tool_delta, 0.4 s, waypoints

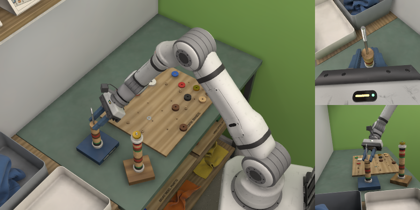R -228 1217 964, -71 64 -31, -40 -1 92, 31. Base. Camera 2175, 0 76 65, 100 0 0

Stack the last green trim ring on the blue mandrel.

R497500503500500500512
